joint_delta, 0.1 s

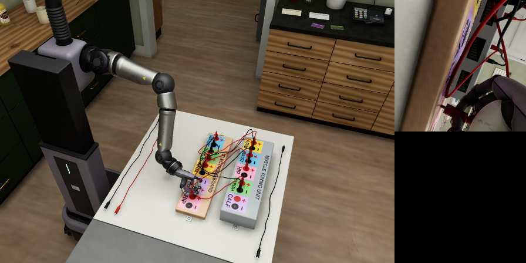R joints -30 89 87 83 9 58 -29, -191 -654 44, -75 -43 -51, 40 -90 17, 0, tips 13 30 90, 15 48 92, 5 38 52, -8 37 47. Torso joints 828. Base. Camera -944 -949 1185, 68 25 -69, 35 -94 1

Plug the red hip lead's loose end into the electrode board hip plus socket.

R506488504489503496492499t506521485i505479483m500500500r499501499 B500500500
